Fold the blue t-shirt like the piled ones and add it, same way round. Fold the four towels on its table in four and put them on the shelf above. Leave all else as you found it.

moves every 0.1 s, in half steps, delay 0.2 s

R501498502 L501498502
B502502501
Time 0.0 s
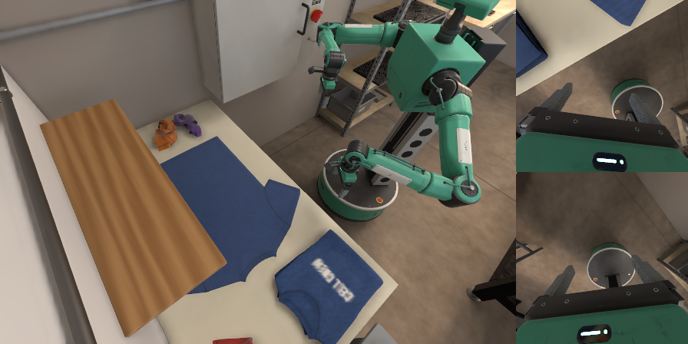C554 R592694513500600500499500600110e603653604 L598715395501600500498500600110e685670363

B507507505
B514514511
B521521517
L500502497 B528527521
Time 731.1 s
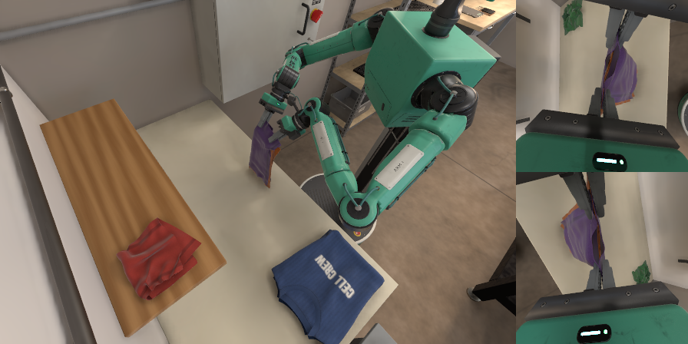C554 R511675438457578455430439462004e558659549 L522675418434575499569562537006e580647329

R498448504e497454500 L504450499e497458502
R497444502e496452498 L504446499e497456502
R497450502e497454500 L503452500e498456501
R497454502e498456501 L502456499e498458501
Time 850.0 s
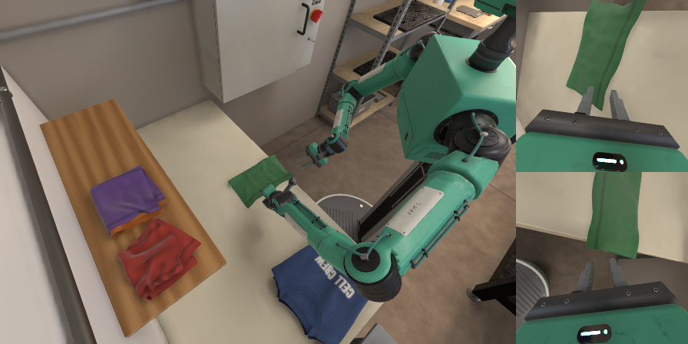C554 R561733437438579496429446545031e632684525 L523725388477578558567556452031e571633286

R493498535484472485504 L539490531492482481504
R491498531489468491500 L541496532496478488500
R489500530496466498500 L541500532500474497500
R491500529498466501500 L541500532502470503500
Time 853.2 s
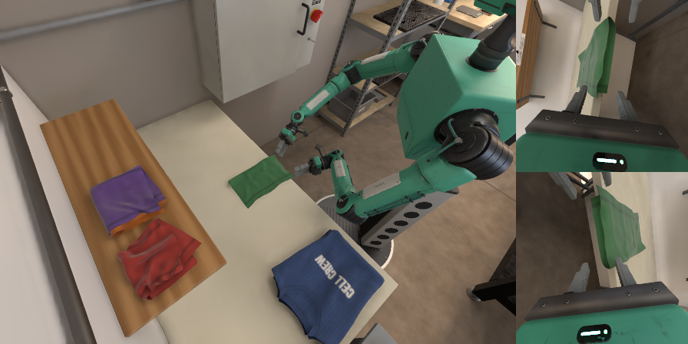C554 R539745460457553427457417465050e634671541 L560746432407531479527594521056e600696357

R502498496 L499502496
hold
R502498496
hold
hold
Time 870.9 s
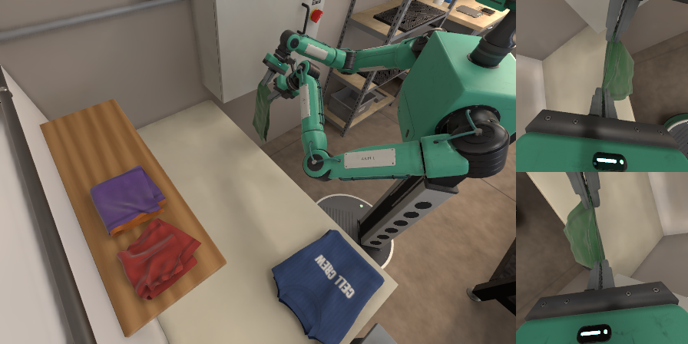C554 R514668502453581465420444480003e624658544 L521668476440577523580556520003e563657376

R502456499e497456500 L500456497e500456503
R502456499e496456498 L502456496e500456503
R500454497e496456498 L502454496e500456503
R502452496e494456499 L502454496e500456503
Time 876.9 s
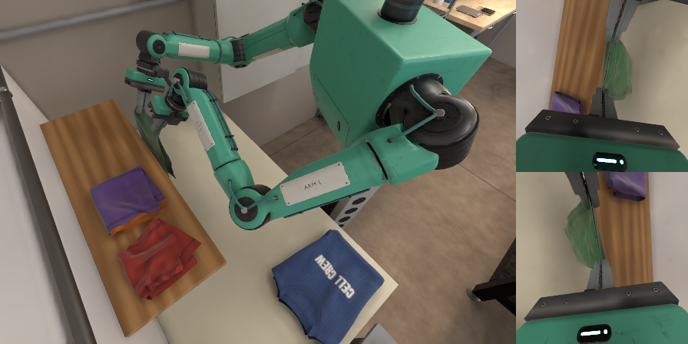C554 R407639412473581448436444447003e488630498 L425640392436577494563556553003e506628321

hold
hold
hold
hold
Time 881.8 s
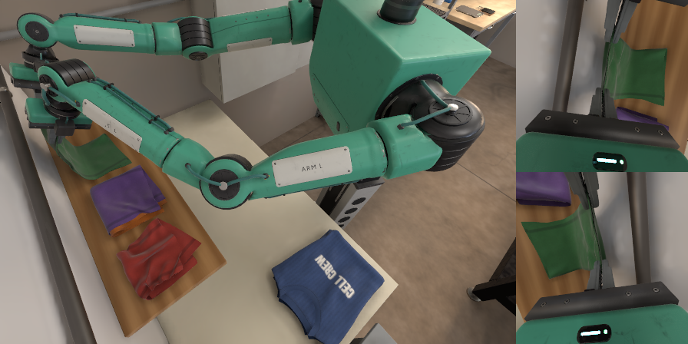C554 R360616376476584451434449446003e459589440 L378617356440580498566552554003e493598319

hold
hold
hold
R506500498 L503500498
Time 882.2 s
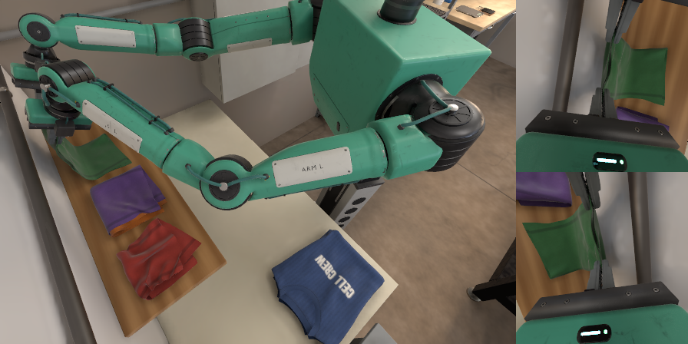C554 R361616376476584451434449446003e459590441 L378617356440580498566552554003e493598319

R499510496498500504500 L499510496498498501500
R495524494496498505500 L495522494495498504500
R495532494496498505500 L494530495495498506500
R496532495495498506500 L498534497495498506500
R502532499493498507500 L503532500495496506500
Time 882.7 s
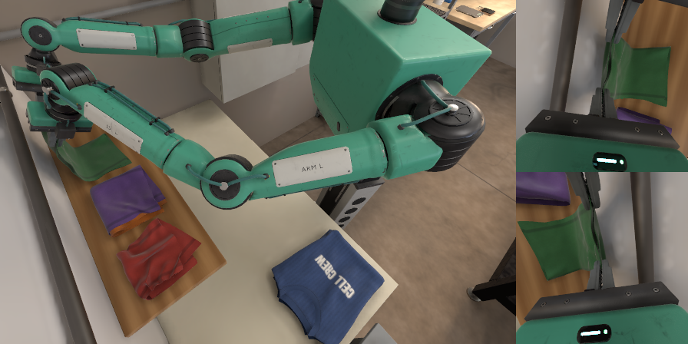C554 R360620375474582449435446446003e459591440 L377620355439579495565554554003e493599320

R507528507493498507500 L506530505495496506500
R515526514495498506500 L514526512495498506500
R521520519495498506500 L520520518495498506500
R526518518495498506500 L526518518495498506500
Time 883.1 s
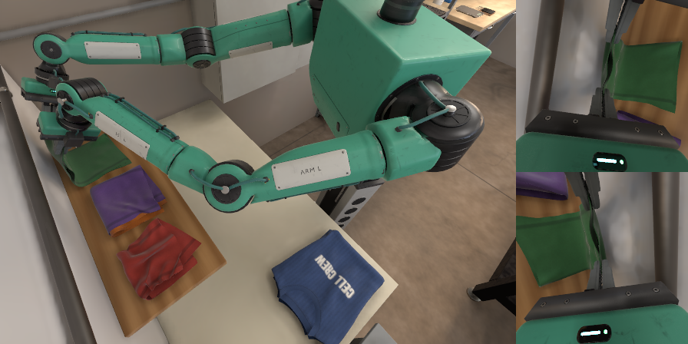C554 R359627376471579446439441447003e461600444 L376628356435576491561559553003e495604320

R526516518495498506500 L526518518495498506500e506516498
R523516515495496506500 L524518517496498505500
R523518515495496506500 L523516515496498505500
R523518515494496505500 L524518517495496506500
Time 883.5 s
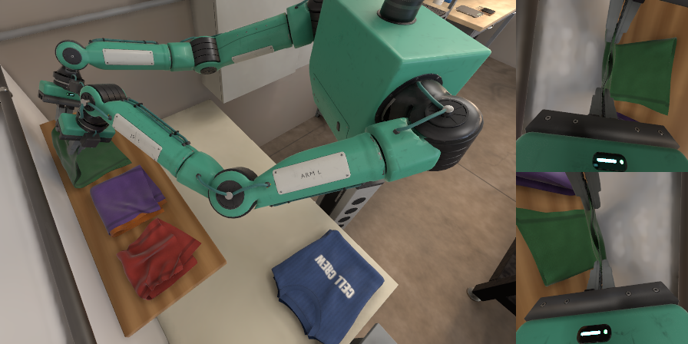C554 R363631380468575442442436449003e464610453 L381632360432572487558564551003e497609318

R523516515494496505500 L526518518495496506500
R522516516495498506500 L524516520495498506500
R523518515493498507500 L524518517495498506500
R523520515493496507500 L523520515493498507500
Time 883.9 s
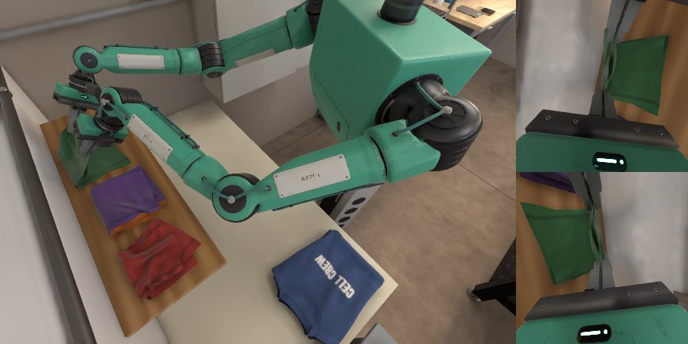C554 R367636384467571438446432450003e468618460 L385636364429569483554568550003e499614319

R522520514493496507500 L522520516493498507500
R521520515493498507500 L522522516493498507500
R521522515493498507500 L521522515491498509500
R519524513493498507500 L521524515493496507500
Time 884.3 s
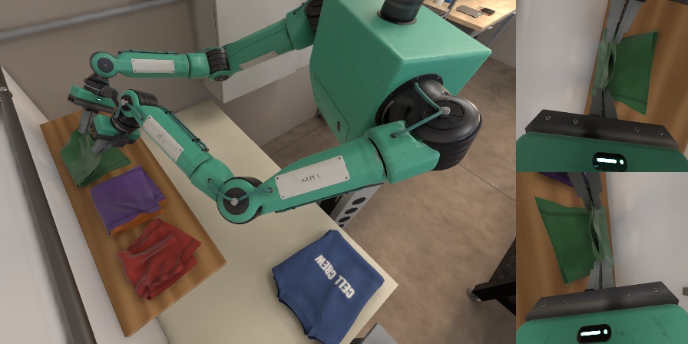C554 R371640387465567435450427452003e471624465 L389640368427565479550572548003e500617319

R519524513493498507500 L521524515493496507500
R517524513493498507500 L518524512493498507500
R514522509495498506500 L517524510495498506500
R511514505495498504500 L512514506
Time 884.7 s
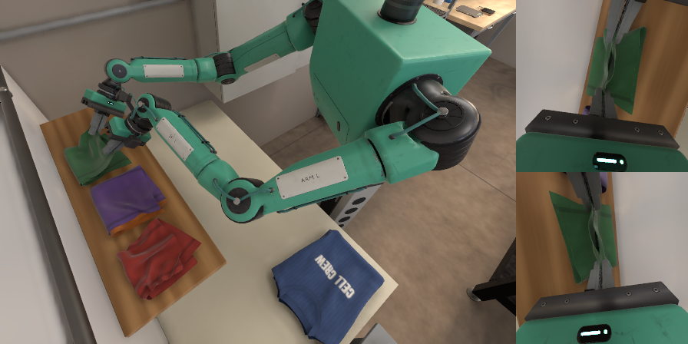C554 R375646391462561430456422456003e478632472 L393646372423558473544578544003e503623322

hold
hold
hold
hold
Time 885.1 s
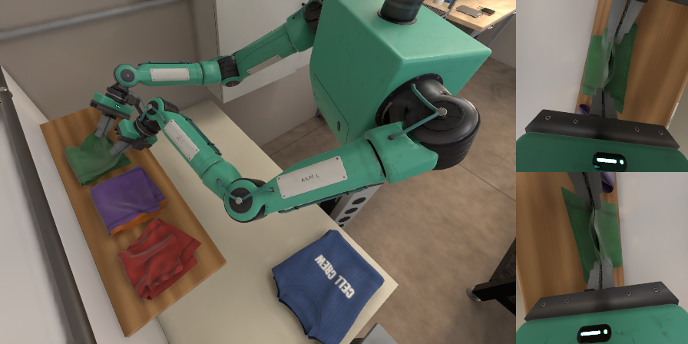C554 R376649392461558428458420458003e480634473 L395649373422557472542580543003e503624323

R503496498
R500496497
hold
hold
hold
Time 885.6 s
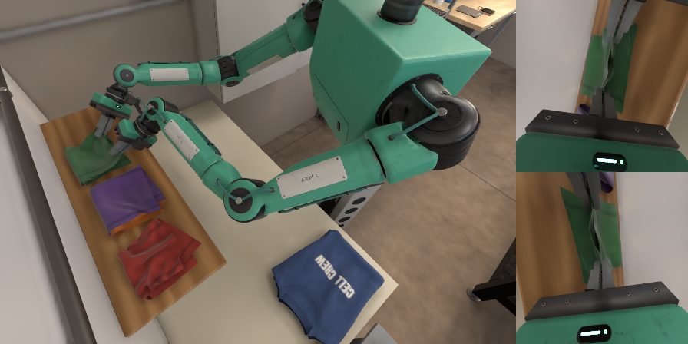C554 R375649392461558428458420458003e480634472 L395649373422557472542580543003e503624323

R507500500 L506500498498500501500
R510502503500502503500 L508502501498500504500
R511504505498502504500 L510506503498502504500
R511504505 L508506504497502502500
R511506505498500504500 L507504503497502502500
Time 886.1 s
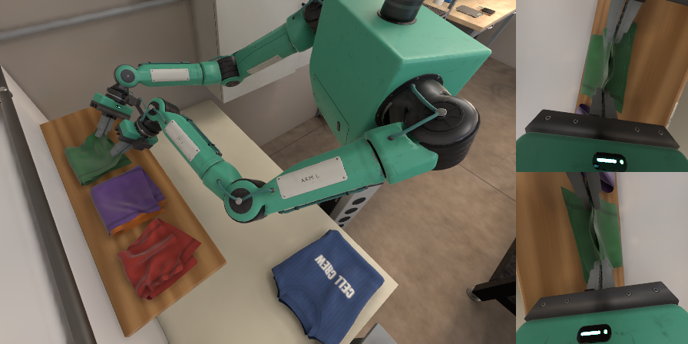C554 R376649392460557428458419458003e481635473 L395650374422555472541581542003e504625323

R508504504 L508504501498502504500
R510504503497502502500 L508504501498500504500
R510502503 L508504501498500504500
R508502501
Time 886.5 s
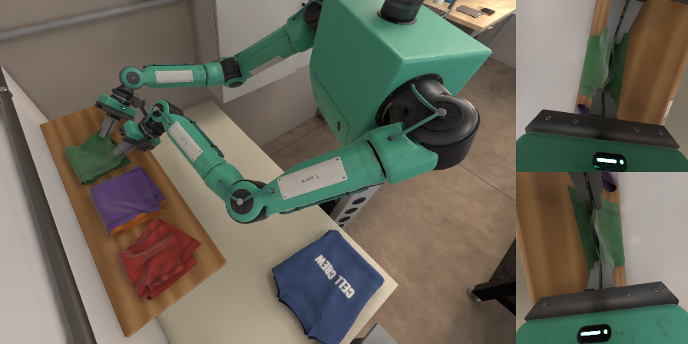C554 R377651393459556428460418459003e483637475 L396651375420553472541582540003e504626322

hold
hold
R503496498501500502500
hold
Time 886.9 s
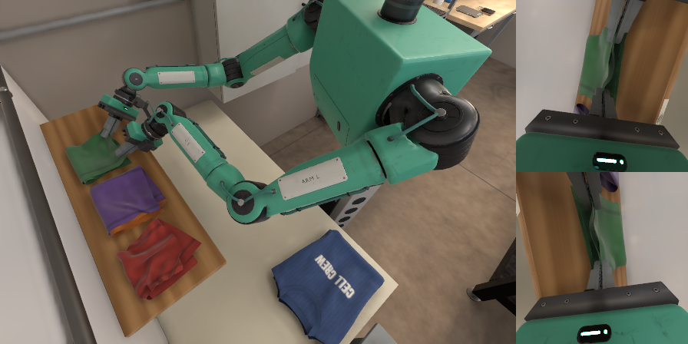C554 R378652394458555428460417461003e484638476 L397652375419552471539583539003e505626322

hold
R502496499500500500510 L502494499500500500510
R500492500500500500516 L502492499499500498516
R500490497 L502492499
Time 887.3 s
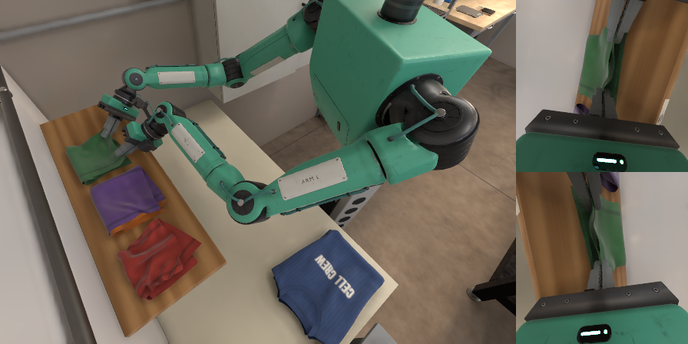C554 R378652394458555428460417460013e484638476 L397652375419552471539583539009e505626323

R502492499498500501500 L502492499
R502494499 L503492498
L503494498
R503496498
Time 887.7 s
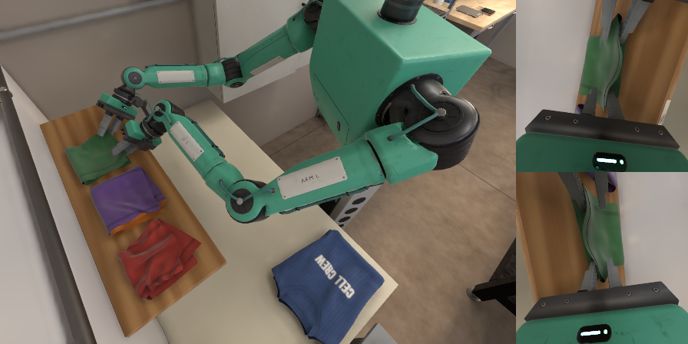C554 R378651394458554427460417461019e484638476 L396651375420552471540583539019e504626323

hold
R504496499 L504498499
R512494506 L515496504
R519492516 L526494508501502502500
R525490521500500497500 L533492511
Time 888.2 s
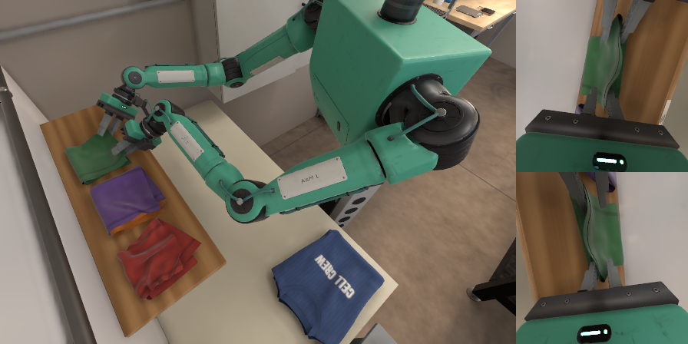C554 R378650395458554427460417461019e484638476 L397651375420552471540583539019e505626323

R525490521 L533490511
R526490518500502500500 L531490509
R526490518500502500503 L530490508502502499503e501500492
R524490517500502500500 L530490508
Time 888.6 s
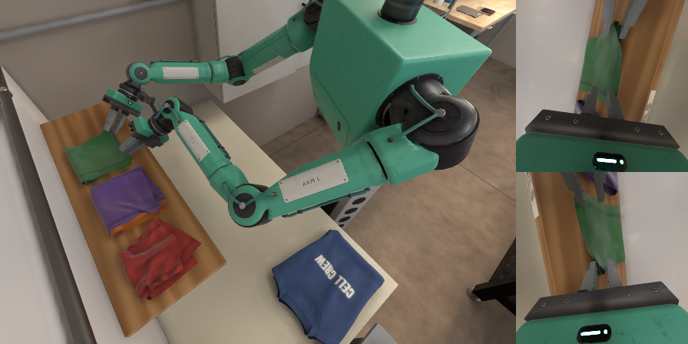C554 R382649399458555428459417461019e486638481 L403649378419552472540583539019e506628321

R524486517500502500500 L530488508500502500500
R526488518500504500500 L530488508500504500500
R524486517 L529486506500504500500
R526484516502502499500 L528484505500504500500
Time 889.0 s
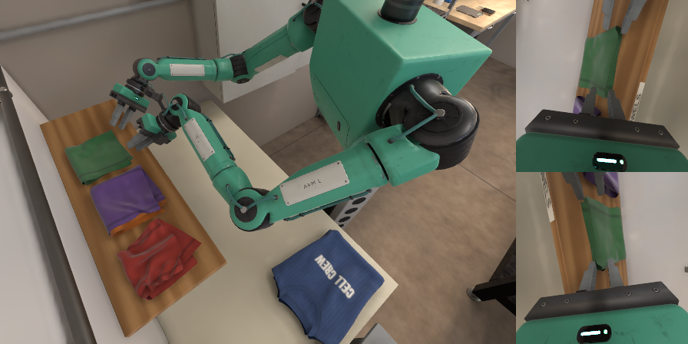C554 R388647404456555429458417462022e491640488 L409647380419552474541583538022e507629318

R527482513502504499500 L530484503502504499500
R525480511503504498500 L528482502503504498500
R527480507504504495500 L527482500504502495500
R527480503 L526480498504502495500
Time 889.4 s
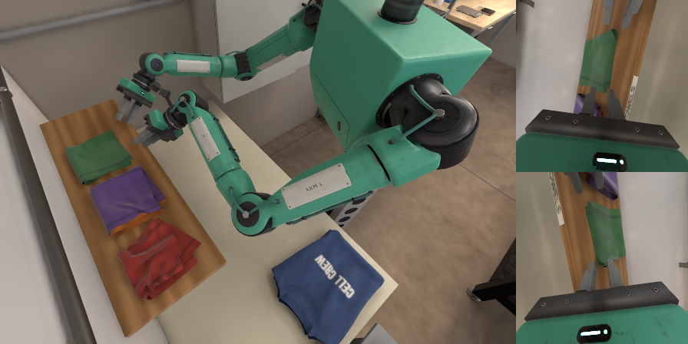C554 R393643407455556431456418462022e493640493 L415644381419553477543582538022e508630316

R527480503503502498500 L526480498502504496500
R526478501505504496500 L526480496503504498500
R526478498 L524480495503504498500
R518486497500502497500 L515486497
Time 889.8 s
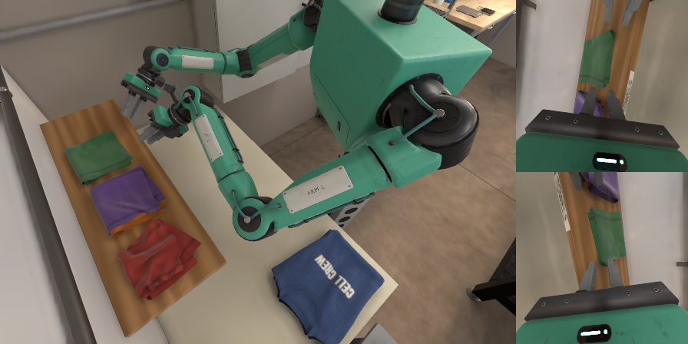C554 R398639408455559433453421461022e494639496 L420640381420556481547580539022e509630313

hold
R502496499500500500500
hold
L503498498
